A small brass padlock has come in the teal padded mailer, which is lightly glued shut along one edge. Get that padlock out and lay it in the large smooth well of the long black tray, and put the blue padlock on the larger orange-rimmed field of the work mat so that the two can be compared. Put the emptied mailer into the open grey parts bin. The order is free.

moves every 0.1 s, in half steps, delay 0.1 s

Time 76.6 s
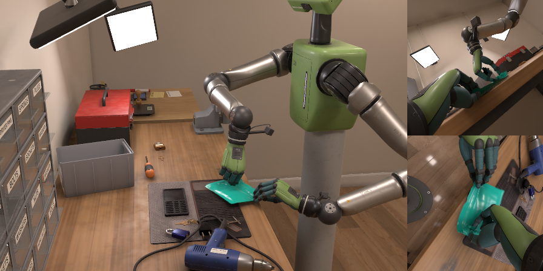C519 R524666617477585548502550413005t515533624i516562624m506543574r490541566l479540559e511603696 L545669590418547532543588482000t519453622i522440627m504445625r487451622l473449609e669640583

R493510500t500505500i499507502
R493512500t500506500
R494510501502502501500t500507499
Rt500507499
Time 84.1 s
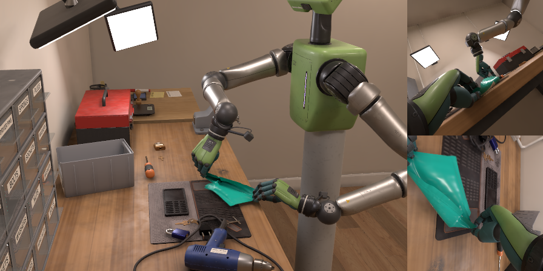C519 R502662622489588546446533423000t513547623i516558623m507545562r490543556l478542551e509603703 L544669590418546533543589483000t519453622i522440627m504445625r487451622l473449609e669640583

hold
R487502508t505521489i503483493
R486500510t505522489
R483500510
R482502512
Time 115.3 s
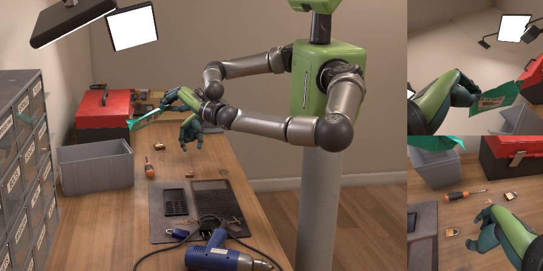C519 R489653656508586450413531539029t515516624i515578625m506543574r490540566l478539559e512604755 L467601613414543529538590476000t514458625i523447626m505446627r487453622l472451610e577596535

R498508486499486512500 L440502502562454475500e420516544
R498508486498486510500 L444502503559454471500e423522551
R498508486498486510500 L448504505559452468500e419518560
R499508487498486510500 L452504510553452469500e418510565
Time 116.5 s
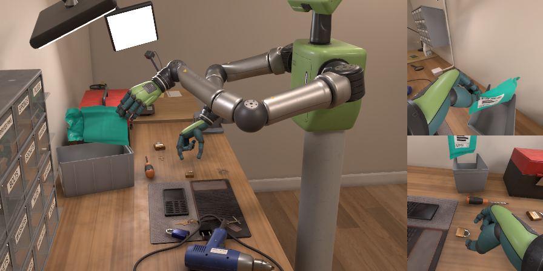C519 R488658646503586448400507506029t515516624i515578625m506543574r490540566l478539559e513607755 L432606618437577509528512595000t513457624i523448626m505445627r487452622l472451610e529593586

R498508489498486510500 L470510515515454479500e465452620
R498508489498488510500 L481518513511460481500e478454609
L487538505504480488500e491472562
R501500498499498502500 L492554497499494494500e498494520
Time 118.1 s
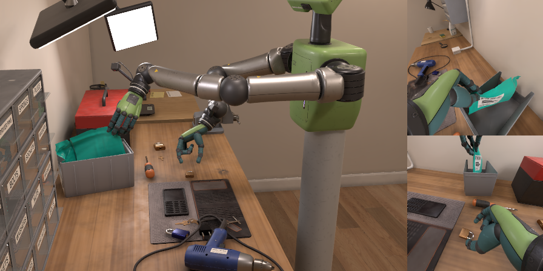C519 R488662643502585447400500496029t515516624i515578625m506543574r490540566l478539559e514611753 L425625621450587499499500600000t513457624i523448626m505445627r487452622l472451610e524589607

R499532480t500502500i500498500 L497552498
R501526484t500505499i500496499 L498540499
R502520487t500511498i501489498m500500497r500501498l501501498 L498532499t506468483
R500514493t500501500i500499500m499500500r500501500l501500500 L499522502t505476489i497516493m500509495r500498500l500497500
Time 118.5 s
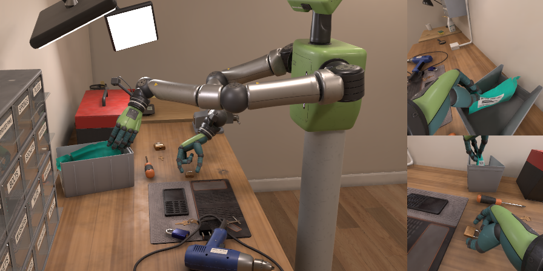C519 R488669639502585447400500496023t516521624i515573625m506543574r490540566l478539559e514614749 L424636620450587499499500600000t513457624i523448626m505445627r487452622l472451610e525594608

R499508494t500508499i500492499m500500499r500500499l500500499 L499514502t503493496i498504497m499502497r500493500l499494500
R501506496t499496501i499504501m500500502r500500501l500500501 Lt502505500i497494500m499498498r500491500l500489500
Rt499496501l500500501 Lt502508500i495490500m500498498r501492500l500492500
Rt499494501r500500501 Lt503508501i497492500r500494500l501494500
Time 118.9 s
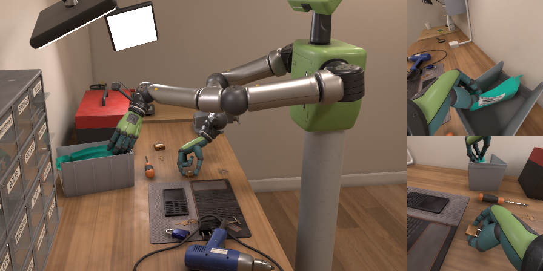C519 R488670638502585447400500496015t516526623i515568625m506543573r490540565l479539559e514615748 L424638620450587499499500600000t512458623i523448625m504443626r487447622l472446609e525594609

Rt500505500i501493499m500500499r500500499l500500499 Lt502507500i498494499m500498499r500496500l500496500
Rt500516496i502482495m500500497r500500497l500500497 Lt500506500i500495500m500495500r500494500l500494500
Rt501525493i503475492l501500497 Lt500504500
Rt501524492m500500497r500500497l501501497
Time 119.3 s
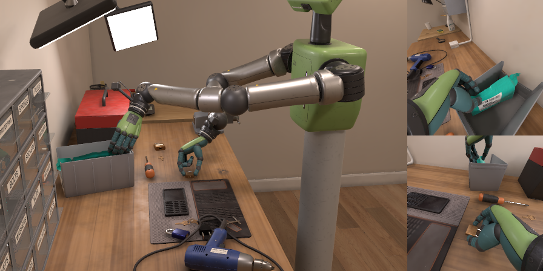C519 R488670638502585447400500496014t517526624i516567625m506543573r490540565l479539558e514615748 L424638620450587499499500600013t515467624i520439625m504441625r487440622l472438609e525594609

Rt501524492i504478493m500500497r500500497 Lt500505500i500496500m500495500r500495500l500494500
Rm500500497l500500498 Li500496500m500495500r500494500
Rm500500497r500500497l500500498 Lr500493500
Ri502477492m500500497l500500498 Lr499494500
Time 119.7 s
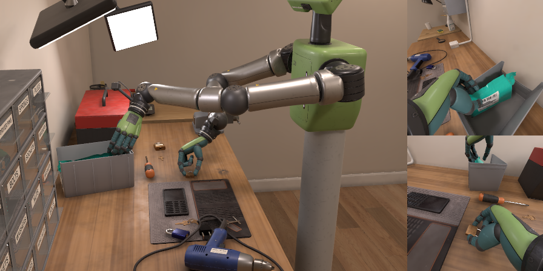C519 R488670638502585447400500496012t517528624i517566625m507543569r490540561l479540555e514615748 L424638620450587499499500600024t515473624i521434625m504434625r488434622l472431609e525594609

hold
Rm500500497r500501497l500501498 L500498500
L501488498
L504472498r500501500
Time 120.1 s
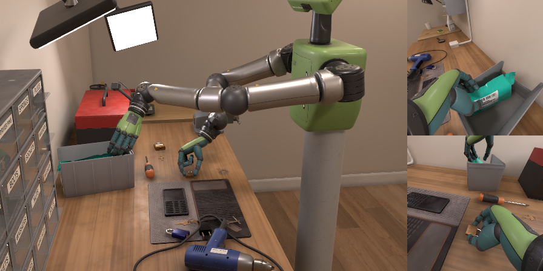C519 R488670637502585447400500496012t517528624i516566625m507543565r490541558l479540553e514615748 L424638620450587499499500600026t515473624i521433625m504433625r487429622l472430609e525594608

R499502502m500501498r499501499l500501499 L508454496500502503500t500505500i500495500m500495500r501497500l500495500
R499494502 L515440493500504503500r501498500e503470451
R500484500 L524434483500508503500t500505500i500495500m500495500r500497500l500495500
R500468500t502520494i502481494m500501499r500501499 L537434472499512504500t500505500i500495500m500495500r500497500l500495500
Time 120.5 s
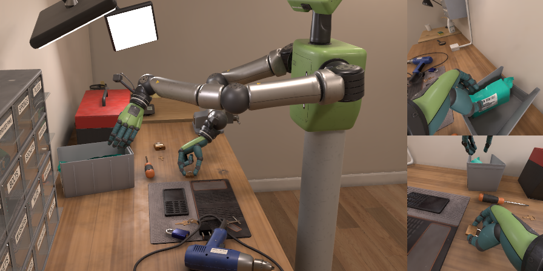C519 R488669638502585447400500496012t516528624i516566625m507544563r490542557l478542551e513614748 L427627619449586500501500600034t515477624i521429625m504428625r488427622l472426609e526589598

R500456497t501512497i501488497l500500499 L547446457501514506500t500505500i500495500m500496500r500496500l500495500
R499450492t501509498i501491498r500501499 L551464445502514504500t500506500i500494500m500495500r500495500l500495500
R499458492t501510497i501489497 L542478454500510503500
Rt502513496i502487496 L522490476i500498500
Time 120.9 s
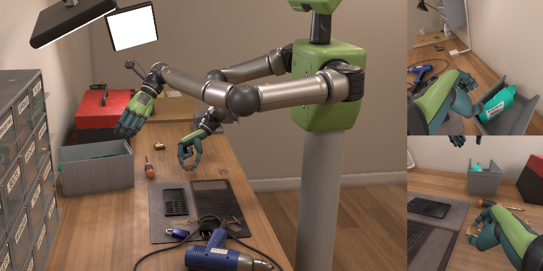C519 R487660637502585447400500496013t516527624i515566625m507545562r490543556l478542551e511610748 L436617610446584506510500599045t515483624i521423625m504423625r488423622l472420610e532588577

R498496499t502516495i502484495
Rt502519494i503482494
Rt502521493i503480493
Rt502523492i504477491
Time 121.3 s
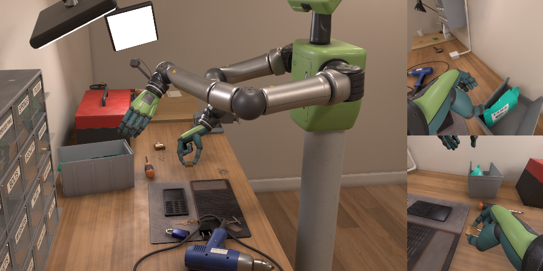C519 R487658636502585447400500496013t516528624i515566625m507545562r490543556l478542550e511609748 L438616608446584506511500599048t515485624i521422625m504422625r487422622l472420610e532588576

hold
Rt502524492i504476491 Lt500503501i499496501m500504498r500501500
Rt502525492 Lt500511501i498487501m500520488r500512496l501506499
Lt500520500i496480500m501532468r501533476l504525492
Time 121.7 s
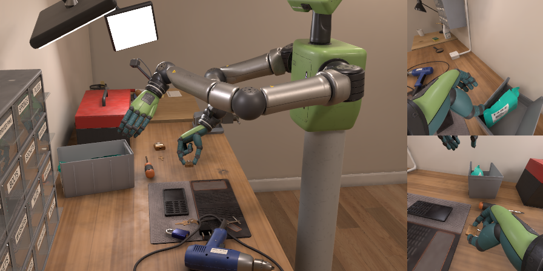C519 R487658636502585447400500496012t516528624i515565625m507545562r490543556l478542550e511609748 L438616608446584506511500599050t515486625i521419626m504424624r487422622l472420610e532588577

Lt500522499i495480499m502528458r502536457l507540472
Lt500518498i496485497m502515466r504525454l505533458
Lm501503481r502506470l504516462
Lm501501491r500501486l501502477
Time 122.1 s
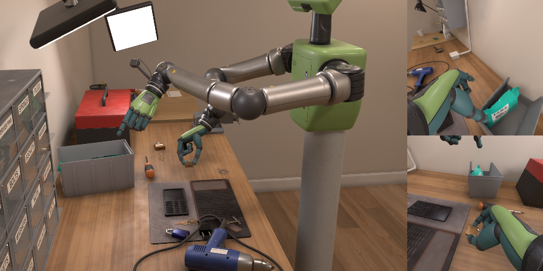C519 R487658636502585447400500496012t516528624i515565625m507545562r490543556l478542550e511609748 L438616608446584506511500599067t515509624i516397625m506456583r490459582l478459584e532588577

Lr500500495
Lr500500498l501500498
L503502495500502500500t500497501i499500500r500500498l500500498
L522510464500506500500i499500500e525502454
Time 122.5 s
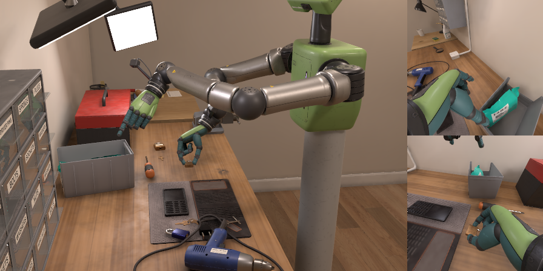C519 R487658636502585447400500496012t516528624i515565625m507545562r490543556l478542550e511609748 L438616608446584506511500599070t515512623i515398625m507457574r490460568l479461562e533588576

R500498497 L545520432500508500500t500494501i500503500e548510417
R498492482500508500500 L555524414502508501500t500493502i500504501r500500499e564516405
R495488465500516500500 L557524415502510501500t500486503i501512503m500500497r500500497l501499498e571516408
R492488455500520500500 L555524414500510503500t500496500i500504500m499500500r500499500l501500500e577512415
